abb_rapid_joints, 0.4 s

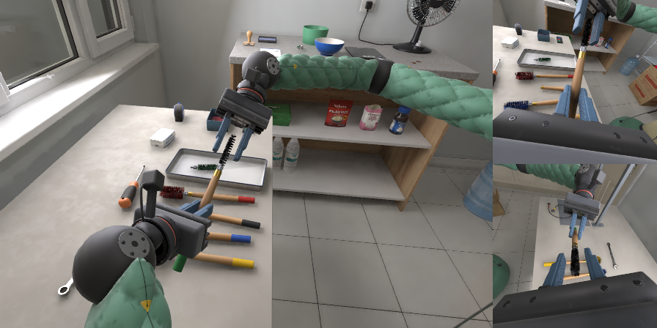R joints 86 55 -77 105 -59 51 114, 799 -146 266, 16 82 -55, 92 8 39, 36. L joints 73 34 -67 91 -53 60 -57, 821 -35 201, -17 -90 -41, -98 18 0, 16. Torso joints 506. Camera 680 308 577, 14 -79 -59, -98 -20 4
T_ROB_R: MoveAbsJ [86.2,55.2,-77.0,105.2,-58.7,51.3,114.1], vmax, fine, tool0;
T_ROB_R: g_MoveTo 36.1;
T_ROB_L: MoveAbsJ [72.9,34.3,-67.2,91.4,-52.7,59.5,-57.1], vmax, fine, tool0;
T_ROB_L: g_MoveTo 16.4;
Set_torso [506.2];

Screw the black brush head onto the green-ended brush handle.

T_ROB_R: MoveAbsJ [86.4,56.2,-76.4,105.3,-57.8,52.3,113.6], vmax, fine, tool0;
T_ROB_R: g_MoveTo 55.3;
T_ROB_L: g_MoveTo 0.2;
